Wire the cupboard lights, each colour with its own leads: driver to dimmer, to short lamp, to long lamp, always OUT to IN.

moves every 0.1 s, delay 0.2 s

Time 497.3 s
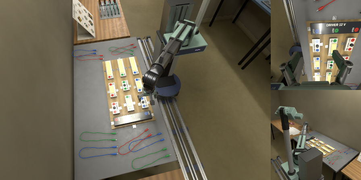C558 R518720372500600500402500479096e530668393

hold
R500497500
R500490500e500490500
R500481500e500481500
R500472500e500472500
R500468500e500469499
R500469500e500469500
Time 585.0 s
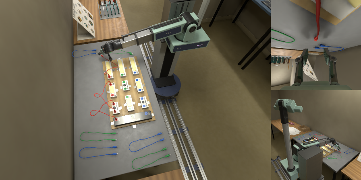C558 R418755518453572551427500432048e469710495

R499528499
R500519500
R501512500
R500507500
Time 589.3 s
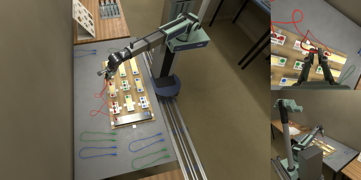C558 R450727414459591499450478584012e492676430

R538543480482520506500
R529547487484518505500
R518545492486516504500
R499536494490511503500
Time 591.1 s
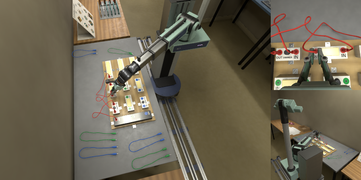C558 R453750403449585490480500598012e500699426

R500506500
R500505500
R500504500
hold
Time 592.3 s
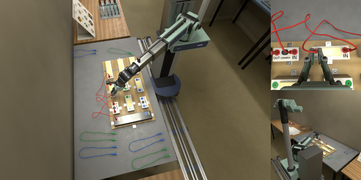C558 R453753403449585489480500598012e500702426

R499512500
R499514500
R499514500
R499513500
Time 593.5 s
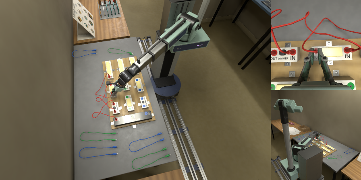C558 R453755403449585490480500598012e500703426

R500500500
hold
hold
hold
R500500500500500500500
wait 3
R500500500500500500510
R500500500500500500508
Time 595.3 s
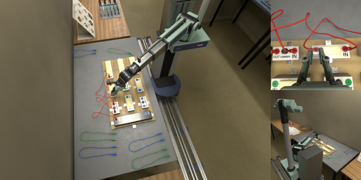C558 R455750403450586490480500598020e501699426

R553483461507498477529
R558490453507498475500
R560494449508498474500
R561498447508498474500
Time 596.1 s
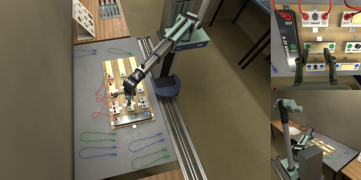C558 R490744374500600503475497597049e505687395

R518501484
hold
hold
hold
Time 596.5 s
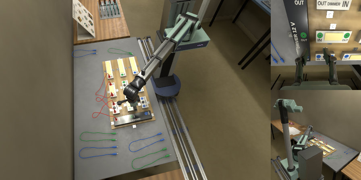C558 R496744369509599505474498597049e505687386

hold
B501500500
B510500500
B524500500
B540500500
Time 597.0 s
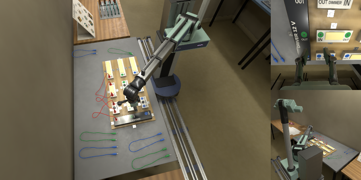C558 R496744368510599505474498597049e505687385

B551500500
B557500501
B556499501
B550499500
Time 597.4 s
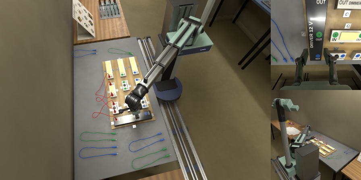C558 R502744345510599505474498597049e510687365

B538500500
B522500500
R500499501
hold
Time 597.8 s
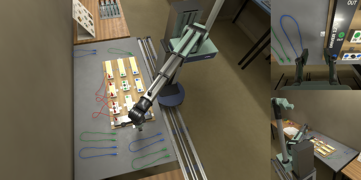C558 R504744331510599505474497597049e513687348

hold
hold
hold
hold
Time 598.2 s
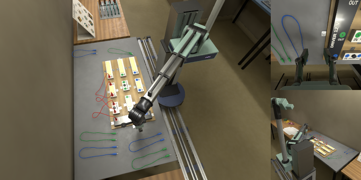C558 R504744331510599505474498597049e513687349

R508501493501500496500
R518502486502499492500
R532504474504499486500
R543506466505498482500
R549508460506498479500
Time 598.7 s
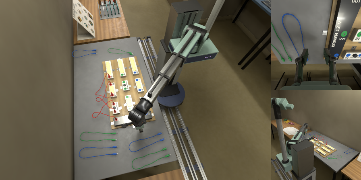C558 R508744328516598507473498596049e513688345

R552509458506498477500
R554510457507498476500
R554512457507499476500
R554513456507498476500
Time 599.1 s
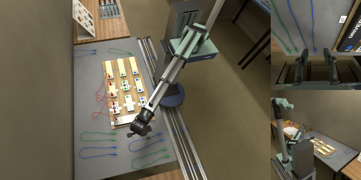C558 R522747317535593512471498596049e515694329

R552515458506498477500
R544517465505498480500
R534517473504499484500
R521513484503500489500
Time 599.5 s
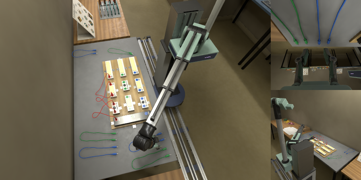C558 R538751303557580519469499595049e518705312

hold
hold
hold
hold
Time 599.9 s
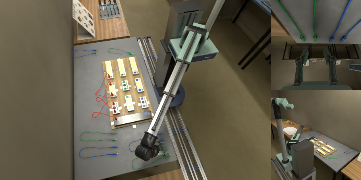C558 R545755297566572522468500595049e519711307

R500515500500500500478
R499527500
R499533500
R499528500
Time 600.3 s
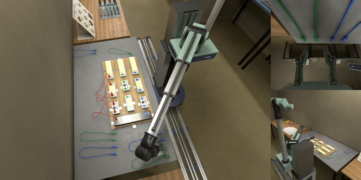C558 R545758298566572522468500595036e519714307

R500519501
R500512501
R500507500
hold
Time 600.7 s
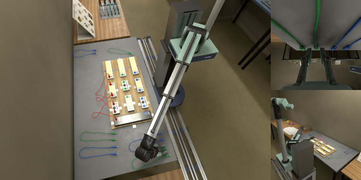C558 R545765298566572522468500595027e519720307

hold
R500501500500500500490
R500501500500500500490
R500501500500500500490
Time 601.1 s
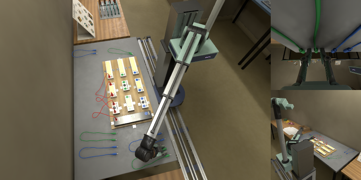C558 R545766298566572522468500595025e519721307

R500501500500500500481
hold
hold
hold
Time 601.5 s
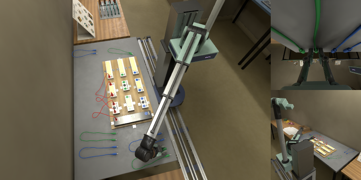C558 R545766298566572522468500595012e519721307

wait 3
R498495503499500504500
R495488507497501509500
R490481515495501515500
R485477524494501520500
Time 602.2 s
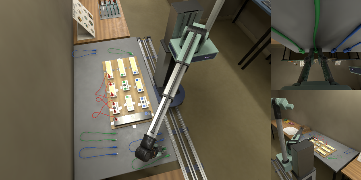C558 R544765298564574521468500595012e519719308

R481478530494501523500
R478479533493501524500
R477481535493502525500
R476482535493502525500
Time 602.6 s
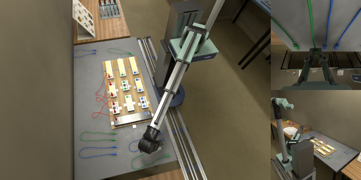C558 R539758306546587516470499595012e525706320

R476484536493502526500
R476485536493501526500
R476486537493501526500
R476487537493501525500
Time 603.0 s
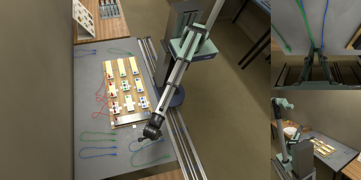C558 R532753318521597508472498596012e532696335

R476488537493502525500
R476489537493502525500
R476490537493502526500
R475491537493501526500
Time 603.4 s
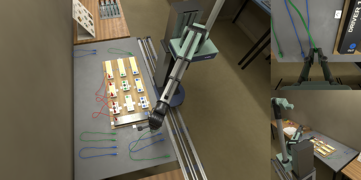C558 R525749329494600501475498597012e540691351

R475492537493501526500
R475492537493501525500
R476493537493502525500
R475494537492502525500
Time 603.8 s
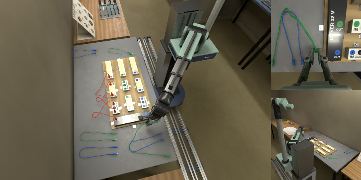C558 R517747341467594494477498597012e548692366

R475497538492502526500
R476500537493501525500
R480504531494501522500
R483507523495501517500
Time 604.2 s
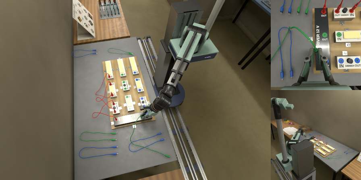C558 R508746354440579488479500598012e554697381

R479509511497501511500
R472510502
R465508495
R464506493500500501500
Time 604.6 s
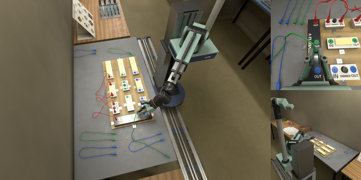C558 R503748358431571486480500598012e554704388

R473503494
hold
hold
hold
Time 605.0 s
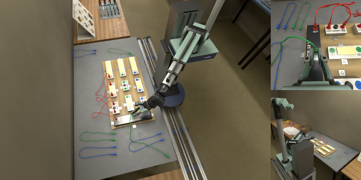C558 R494749356430570486480500598012e547705385

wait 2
R500503500
R499506501
R499508500
R499507500
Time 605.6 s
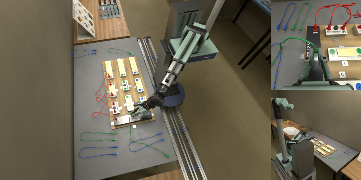C558 R493750356430570486480500598012e546706385

R500506500
R500505500
hold
R500502500
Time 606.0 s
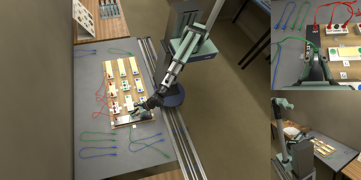C558 R493752356430570486480500598012e546708385

hold
hold
R500504500
R500508500
R500511500
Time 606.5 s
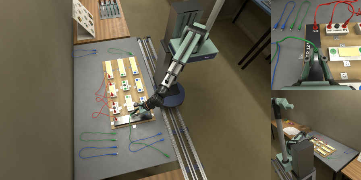C558 R493753356430570486480500598012e546708385

R500512500
R500512500
R500513500
R500513500
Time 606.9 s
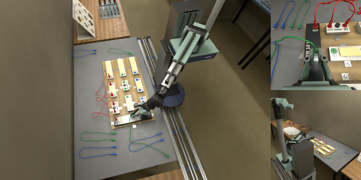C558 R493755356429569485480500598012e546710385

R500511500
R500512500
hold
hold
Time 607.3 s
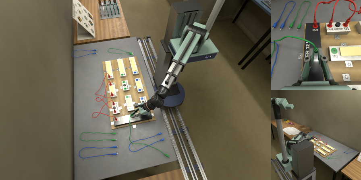C558 R493756357429569485480500598012e547712385

hold
hold
R499503500
R499499500
R499498500
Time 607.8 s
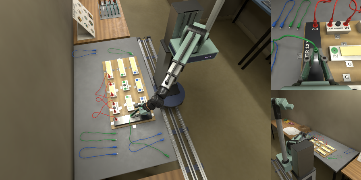C558 R493756357429569485480500598012e547712385

hold
hold
hold
R500498500500500500510
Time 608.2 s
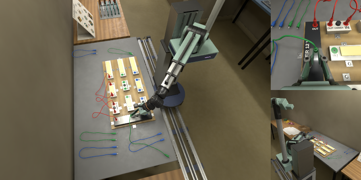C558 R493756357430570486480500598012e546711385

R500498500500500500508
hold
R500499500
hold
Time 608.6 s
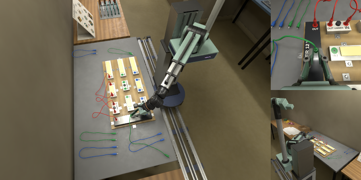C558 R493756357431571486480500598020e546710385

hold
R503497501
R509490502
R516484500499501497500
R521482494499503492500
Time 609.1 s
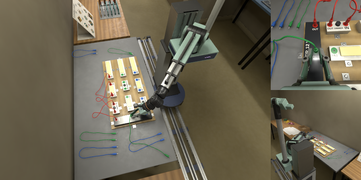C558 R494755357431571486480500598020e547710385

R525484485498505486500
R529487476497507480500
R532491469497508477530
R532493465496509475500
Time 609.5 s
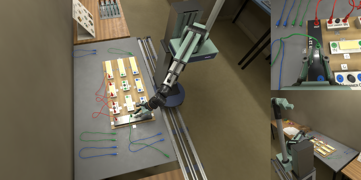C558 R501750353439578487485504599020e549702382

R532495463496509475500
R531497462496509474500
R531498461496509474500
R530499460496509474500
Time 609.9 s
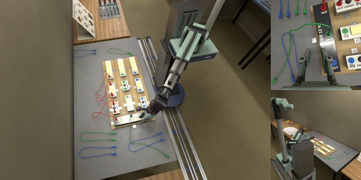C558 R512748341463592488498512599050e546694371

R530500460496509475500
R530500461496509475500
R529501461496509474500
R529502461496510474500
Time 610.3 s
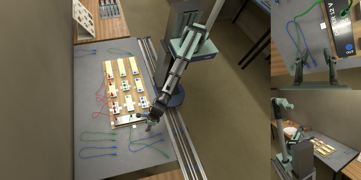C558 R520748330485598486510515598050e541691359

R528503460496510474500
R529504461496509474500
R529504461496509474500
R528504461496509475500
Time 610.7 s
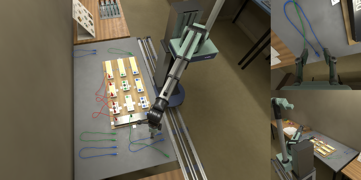C558 R529748317510598482525515596050e535692349

R528505461496509475500
R528506460496509475500
R528507460496509474500
R528508461496509474500
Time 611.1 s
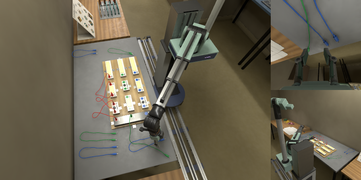C558 R538750305534591476537511592050e531697341

R526510463496509475500
R523512467496509477500
R518511475497507482500
R511507485
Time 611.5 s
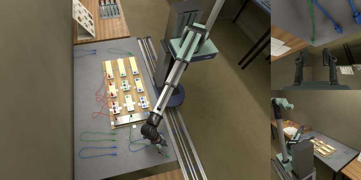C558 R547753292555576467549502587050e527706333

hold
hold
hold
hold
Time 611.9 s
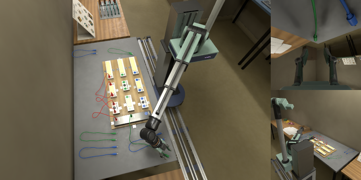C558 R549755289560572464551500586050e526710331

R499514500500500500477
R499527500500499500500
R499532500
R500528500
R500520500
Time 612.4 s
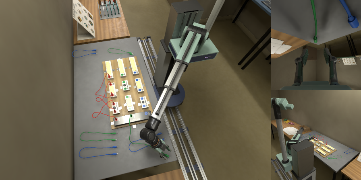C558 R548761289560572464551500586036e526716331

R500513500
hold
hold
hold
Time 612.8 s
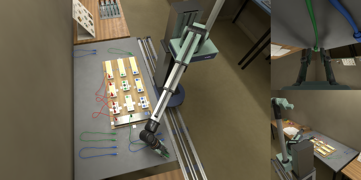C558 R548766289560572465551500586027e526720331

R500501500500500500473
hold
hold
hold
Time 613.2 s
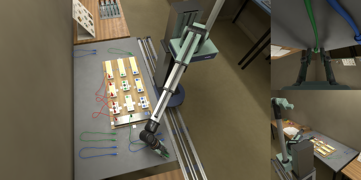C558 R548766289560572465551500586021e526720331

hold
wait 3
R488492505502499504500
R474484512503499508500
R457477521505498513500
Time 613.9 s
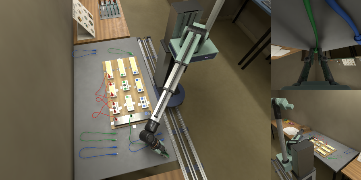C558 R547765290559573465550500586012e526720331

R445474528506498516500
R438475533507497518500
R434477537507497519500
R434479540508497519500
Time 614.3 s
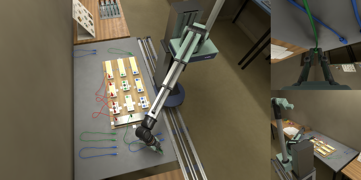C558 R530758298547584472548503588012e518709335

R435480542508497519500
R436481545508497519500
R437482547508497519500
R439482550507497520500
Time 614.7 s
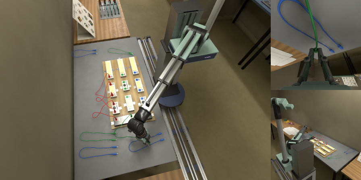C558 R510751312530593480544505589012e509698342

R441483552508497520500
R444483555508496520500
R447484558508497519500
R451485561508497519500
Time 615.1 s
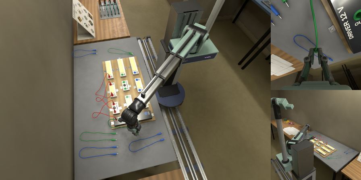C558 R494747326512598488541506591012e503690353

R454486564508497519500
R459486567508497520500
R463487570507497520500
R471489573507497520500
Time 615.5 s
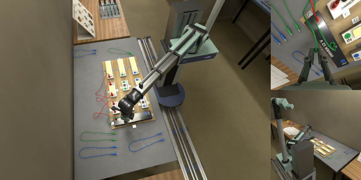C558 R480742346493600496536506593012e501685366

R477490575507497519500
R486492577508497519500
R494494578508497519500
R505497578508497519500
